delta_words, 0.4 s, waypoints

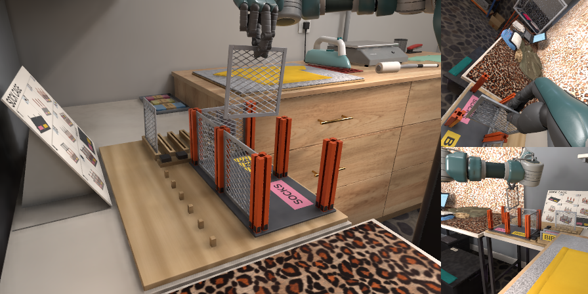R 80 76 695, -2 100 -8, 38 -6 -92, 0, tips 15 40 124, 24 51 126, 7 53 124, -10 43 56, -22 42 51. Base. Camera 401, 0 39 92, 100 1 0

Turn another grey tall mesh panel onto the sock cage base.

R down 9 away 1 tipaway 1 cw 2 tipright 2t507544471i493476487m497480487r500499500l500500500
